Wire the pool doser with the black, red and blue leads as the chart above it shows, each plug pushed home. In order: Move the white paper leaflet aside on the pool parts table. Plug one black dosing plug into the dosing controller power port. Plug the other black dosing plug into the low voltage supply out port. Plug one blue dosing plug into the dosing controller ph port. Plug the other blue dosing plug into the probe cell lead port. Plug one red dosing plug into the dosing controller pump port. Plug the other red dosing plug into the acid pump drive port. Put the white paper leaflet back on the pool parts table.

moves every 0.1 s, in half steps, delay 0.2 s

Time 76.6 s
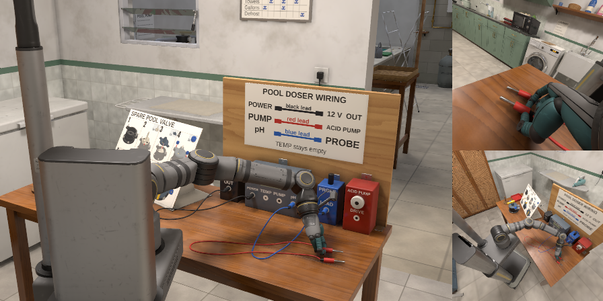C518 R571676565540591486469499405001t514529589i516549591m506537554e483619585

R459434550507444509500
R441446568510434508500
R426462577510432508500
R414476585510430506500
R409490588508430506500
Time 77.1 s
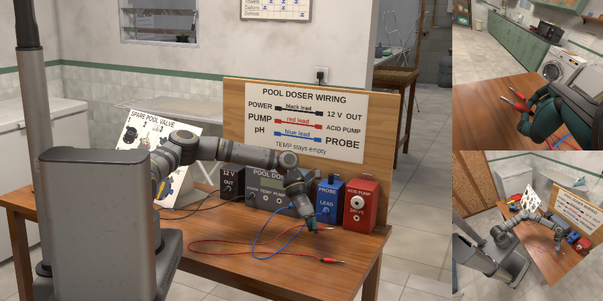C518 R563663576536593506507504400002t514529589i516548591m506538553e465604594

R408502589507430505500
R412512591507432505500
R420522592505432504500
R434526596506432502500
R452530599504432500500
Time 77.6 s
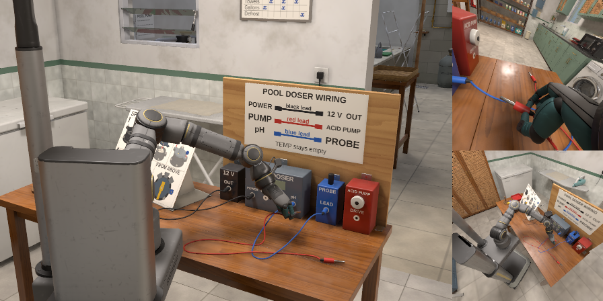C518 R544664596524593527554510416002t514529589i516548591m506538553e444591594

R471526599505438498500
R492520592506446496500
R504512573506460496500
R506506544503476497500
Rt503520489i504481488
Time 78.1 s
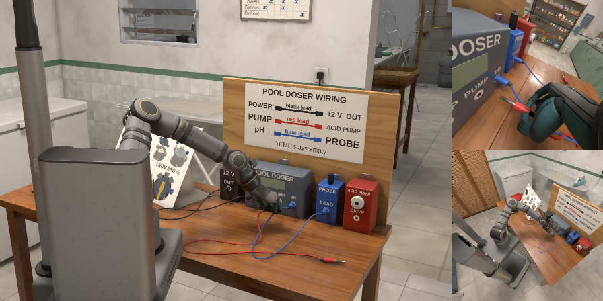C518 R538669617511592538585511448002t514529589i516548591m506538553e443584591

hold
hold
R502500501503500499500t503520488i504480487
hold
hold
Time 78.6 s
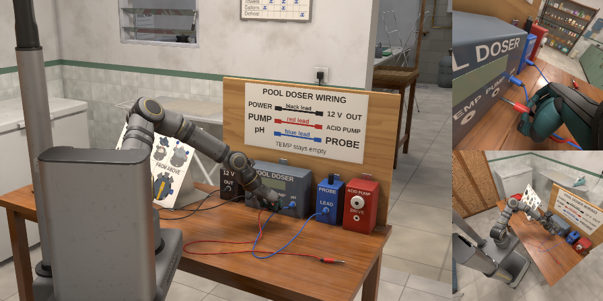C518 R538669618511592539586511451002t514529590i515548591m506538553e445584591

hold
hold
hold
R501500498
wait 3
R503502503497506501500
R503502508497510501500
R506500511497514501500
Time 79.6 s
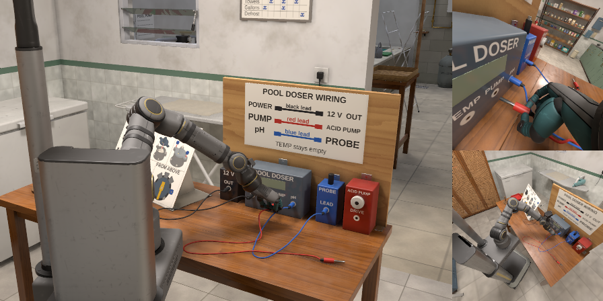C518 R538669618511591539586511451002t514529590i516548592m506538553e445584591

R505498513500514500500
R507500514500512500500
R507500514
R507500514
R507500509
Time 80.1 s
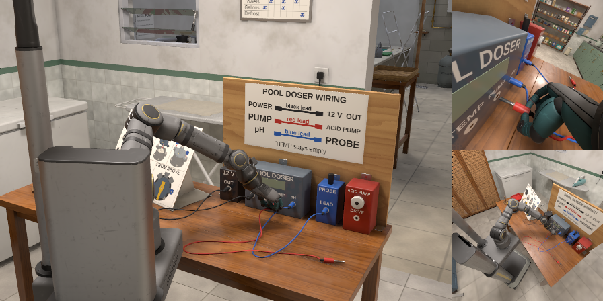C518 R539670620514592537582511443002t514529590i516548592m506538553e443590594

R506498507
hold
hold
R502500501
hold
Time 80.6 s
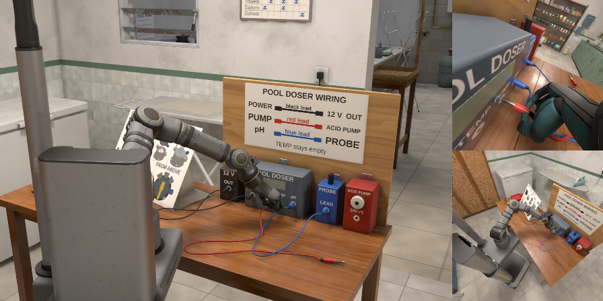C518 R540670622514592537581511443002t514529590i516548592m506538553e444591594

hold
R504500506
R508500512
R511500515
R510500517
R511500520
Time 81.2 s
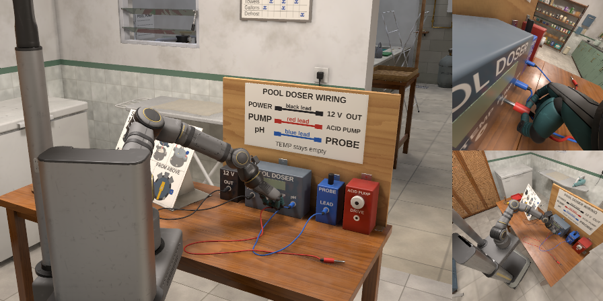C518 R541670623514592537581511443001t513529590i516548592m506538553e444592594

R512500523
R512502523
R510500524
R511500526
R512502529
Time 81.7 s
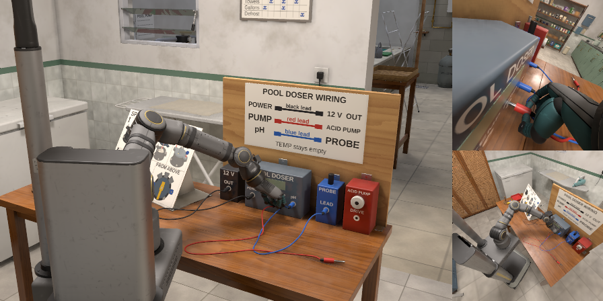C518 R542669625514592537581511442001t511529589i516548592m506538553e446594595

R509502525
R506500522
hold
hold
R501502507
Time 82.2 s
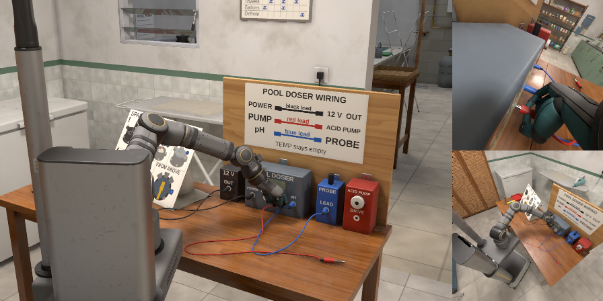C518 R543669628514592537581511442001t511529589i516548592m506538553e447596596

R498502495
hold
hold
hold
hold
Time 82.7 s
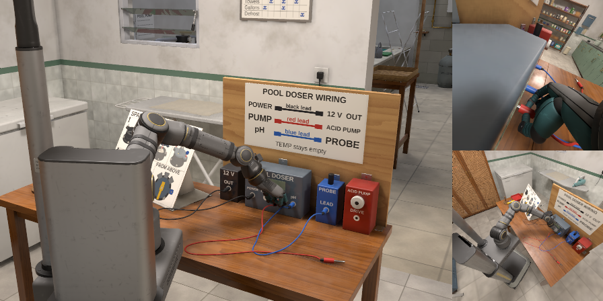C518 R543670628514592537581511443001t513529590i516548592m506538553e447595595

R498500504
R501500509
R501500513
R502500516
R500498515
R497500516i504479485
R499502513
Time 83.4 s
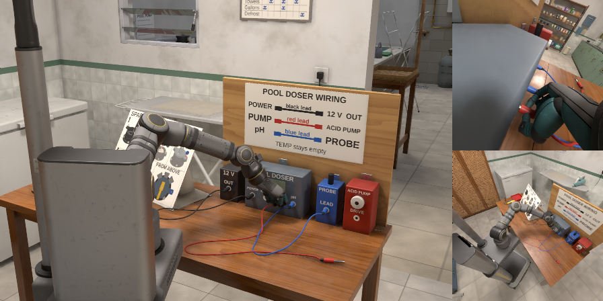C518 R544670629514592537581511442001t512529589i516548592m506538553e447597596

R502506512
R505504509
R506500507
R503494508
R501492509
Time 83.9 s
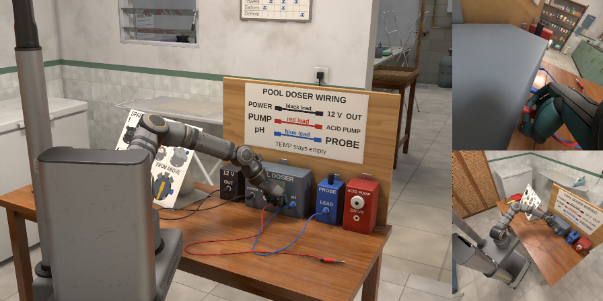C518 R544670629514592537581511442001t512530589i516548592m506538553e448597596

R495494511
R495500513
R497500512
R501500507
R501500498
